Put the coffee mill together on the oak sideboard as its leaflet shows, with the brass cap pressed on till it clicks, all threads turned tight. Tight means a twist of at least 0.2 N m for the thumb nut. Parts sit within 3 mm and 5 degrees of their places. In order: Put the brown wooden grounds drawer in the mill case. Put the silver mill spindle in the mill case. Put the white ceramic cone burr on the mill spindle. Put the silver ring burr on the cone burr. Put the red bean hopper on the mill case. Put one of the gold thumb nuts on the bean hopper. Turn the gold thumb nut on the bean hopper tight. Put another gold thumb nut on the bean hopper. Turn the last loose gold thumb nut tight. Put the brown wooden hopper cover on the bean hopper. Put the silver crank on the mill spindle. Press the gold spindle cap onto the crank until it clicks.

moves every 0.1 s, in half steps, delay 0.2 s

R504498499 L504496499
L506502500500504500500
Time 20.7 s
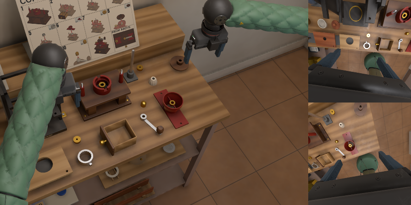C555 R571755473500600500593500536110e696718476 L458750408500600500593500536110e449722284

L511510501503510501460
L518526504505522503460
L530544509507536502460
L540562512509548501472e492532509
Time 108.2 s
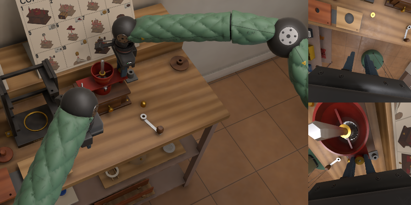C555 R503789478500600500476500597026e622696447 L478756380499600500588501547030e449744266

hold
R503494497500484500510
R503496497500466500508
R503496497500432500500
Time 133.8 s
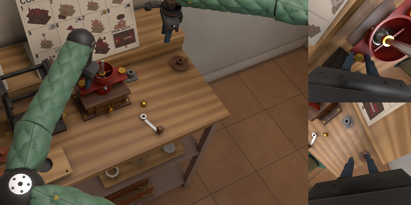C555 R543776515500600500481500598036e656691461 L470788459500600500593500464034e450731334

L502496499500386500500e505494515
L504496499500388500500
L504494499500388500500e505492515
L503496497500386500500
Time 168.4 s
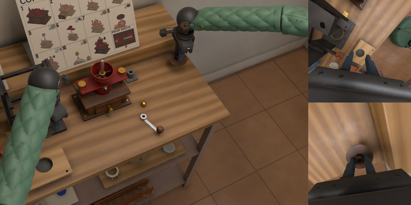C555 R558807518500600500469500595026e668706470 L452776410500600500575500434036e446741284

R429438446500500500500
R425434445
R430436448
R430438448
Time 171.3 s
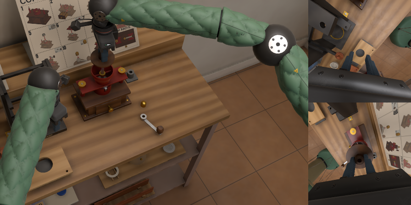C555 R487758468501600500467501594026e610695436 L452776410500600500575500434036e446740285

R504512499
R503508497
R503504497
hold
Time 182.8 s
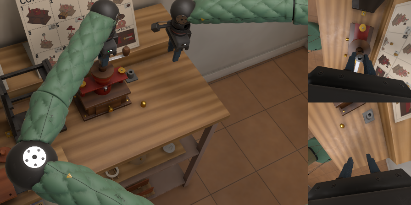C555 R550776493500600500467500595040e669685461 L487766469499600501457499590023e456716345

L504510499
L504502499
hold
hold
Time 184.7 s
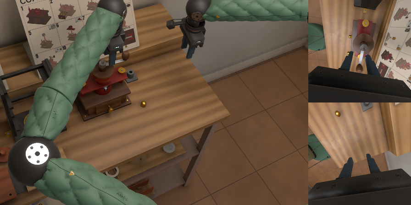C555 R566776499500600500467500595040e684685462 L496759468500600500465499594038e458712346

L562570460499560498500e491534505
L559580474499558498500
L558586489498554501500
L554590505498550501500
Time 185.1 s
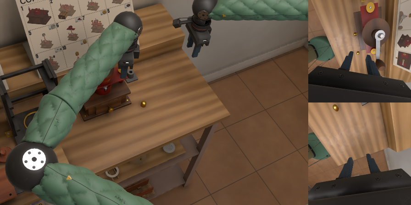C555 R568776500500600500467500595040e685685462 L508772460500600501502499600038e456718345

L550590517500548500500e512536553
L548592522500548500500
L548592522500548500500
L542584519500542500500
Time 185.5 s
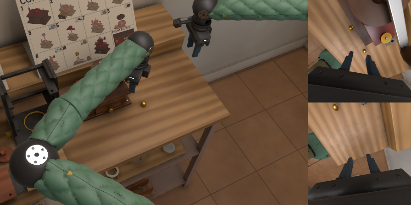C555 R569776500500600500467500595040e686685463 L517789461500600500533500594038e456724350

L537570517500536500500e517534551
L529550511500526500500
L520528508502516499500
L510512503502508499500
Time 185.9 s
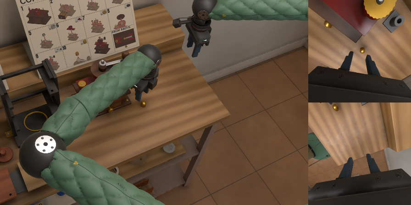C555 R568776500500600500467500595040e685685462 L526808466500600499563501578038e460732361

hold
hold
hold
hold
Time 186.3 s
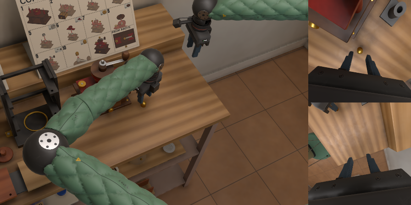C555 R568776500500600500467500595040e685685462 L528811467500600500566500575038e460733362

L504502499
L504512499
L504526499
L502538499
L502540499
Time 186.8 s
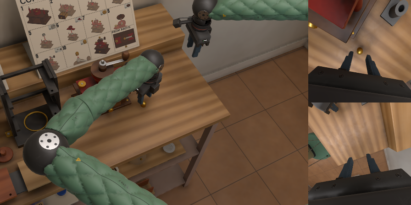C555 R568776500500600500467500595040e685685462 L528814467500600500566500575038e460735363

L502536499
L502522499e508510518
L502510499e508508516
hold
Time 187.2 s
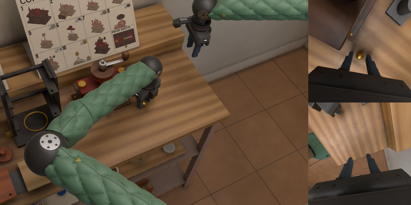C555 R568776500500600500467500595040e685685462 L528822467500600500566500575038e460738363

hold
hold
L502498499500500500474
hold
hold
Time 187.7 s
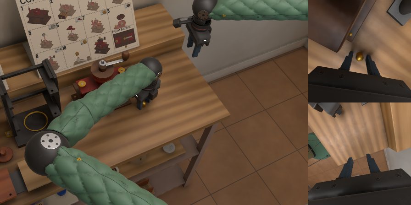C555 R568776500500600500467500595040e685685462 L528823467500600500566500575038e460738364

hold
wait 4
L501486497
L501472497
L501452496
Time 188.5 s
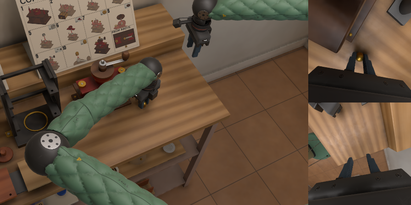C555 R568776500500600500467500595040e685685462 L528823467500600500566500575021e460738364

L498434494
L492414488e498472488
L484402484e498462482
L479394482e497462478
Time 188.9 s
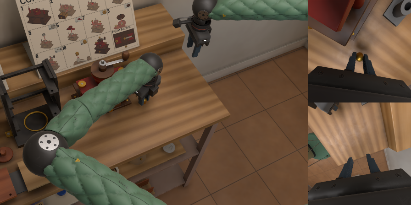C555 R568776500500600500467500595040e685685462 L527813466500600500566500575021e459733360

L477398480e497468478
L470400485e497472480
L461398492e498476482
L450404502e499478485
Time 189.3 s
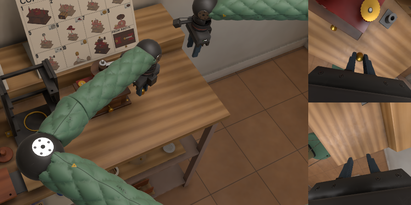C555 R568776500500600500467500595040e685685462 L522792462500600500566500575021e457725353

L440408510500498500500e502480493
L435416514e503482497
L432420517e505484503
L430430517e506486506
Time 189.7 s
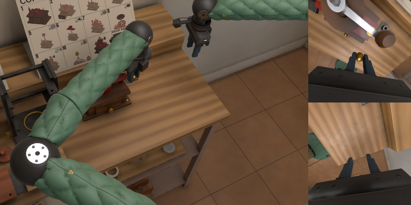C555 R568776500500600500467500595040e685685463 L511773463501600500566500575021e457719348

L430440517e508488510
L433458514
L442478509
L458496506
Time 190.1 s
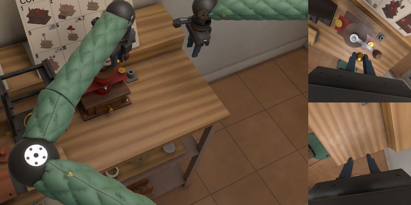C555 R568776500500600500467500595040e685685462 L496760467501600500566499575021e457716347

L472504503
L489504499
hold
L504496499
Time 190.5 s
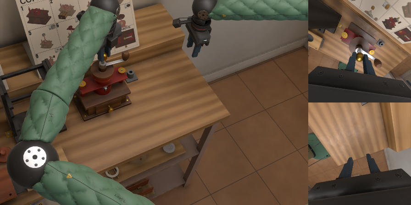C555 R568776500500600500467500595040e686685462 L487759469501600500566500575021e456717346

hold
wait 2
L504502499
L504508499
L504512499
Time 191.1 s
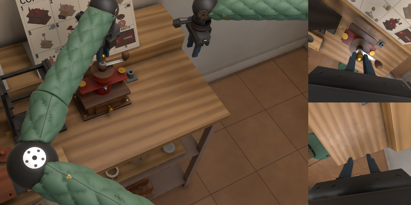C555 R568776500500600500467500595040e686685462 L487760469500600500566500575021e456718346

L502514499
L501514497
L503514497
L504514499
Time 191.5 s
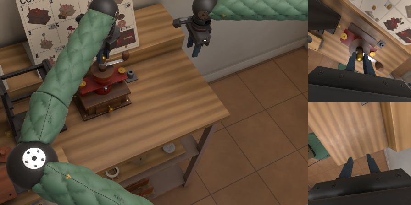C555 R568776500500600500467500595040e686685462 L487763469500600500566500575021e456719346

L504512499e503508516
L502512499e504502513
L502514499e503508516
hold
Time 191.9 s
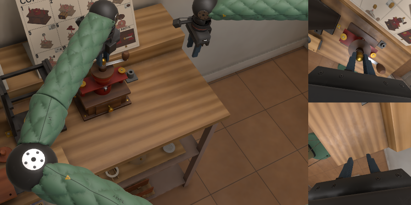C555 R568776500500600500467500595040e686685463 L487766469500600500566500575021e456719346

hold
hold
hold
L504508499
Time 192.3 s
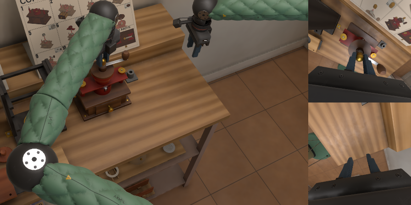C555 R568776500500600500467500595040e685685463 L487766469500600500566500575021e456720346

L504502499
L504496499
L504488499
L504484499
L504480499500500500500
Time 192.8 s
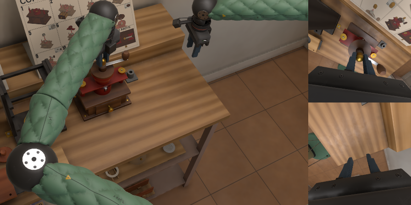C555 R568776500500600500467500595040e685685463 L487766469500600500566500575021e456720346

hold
hold
hold
hold
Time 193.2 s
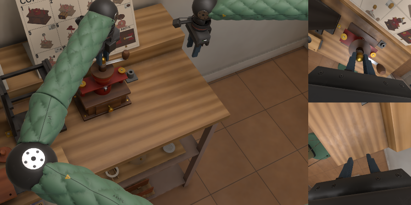C555 R568776500500600500467500595040e686685462 L487764469501600500566500575021e456719346

hold
L504498499
L504502499
L503506501
L503508501
hold
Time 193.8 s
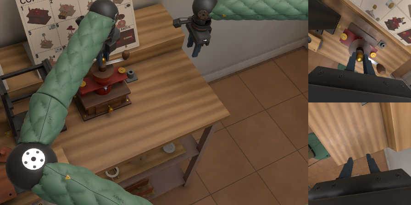C555 R568776500500600500467500595040e686685462 L487765469500600500566500575021e456719346

L504502499
hold
hold
hold
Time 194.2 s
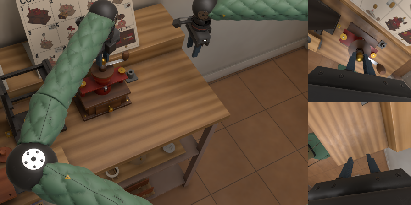C555 R568776500500600500467500595040e686685463 L487766469501600500566500575021e456720346

L502498499500500500517
hold
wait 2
L504498499
hold
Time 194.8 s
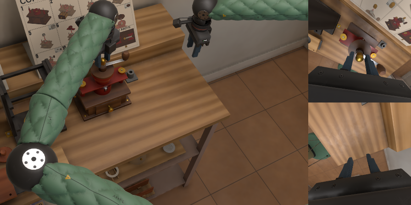C555 R568776500500600500467500595040e686685462 L487766469501600500566500575038e456720346

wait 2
L502486499
L503472497
L509454489e507486508
L515442476e506480498
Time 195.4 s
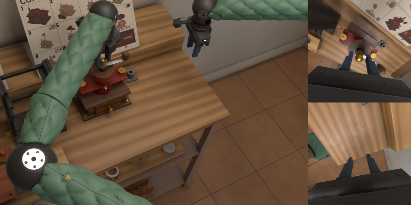C555 R568776500500600500467500595040e686685462 L487766469501600500566500575038e456720346

L525436456e500484487
L535440440e495488472
L540448430e493490467
L541460433e494492470
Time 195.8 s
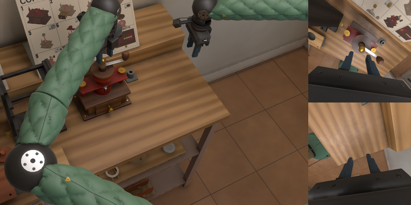C555 R568776500500600500467500595040e686685462 L490754462500600500566500575038e455715340

L533470447
L524480464
L513490483
hold
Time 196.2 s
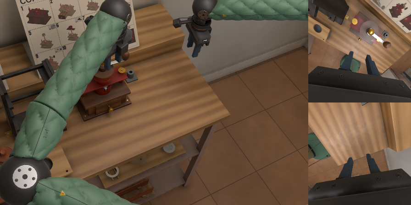C555 R568776500500600500467500595040e686685463 L497747450500600500566500575038e454713333

hold
hold
hold
hold
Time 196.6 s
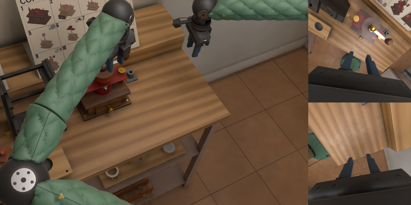C555 R568776500500600500467500595040e685685463 L498746449501600500566500575038e453713332

hold
hold
hold
hold
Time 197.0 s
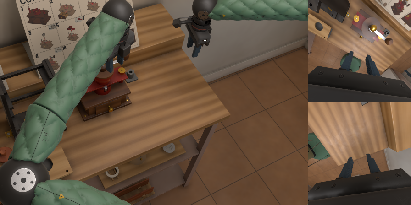C555 R568776500500600500467500595040e685685463 L498746449501600500566500575038e453713332

hold
hold
hold
hold
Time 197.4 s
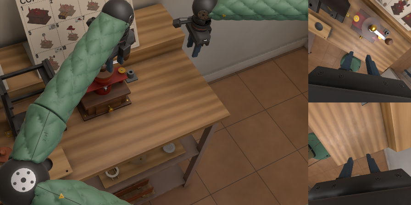C555 R568776500500600500467500595040e685685463 L498746449501600500566500575038e453713332

done
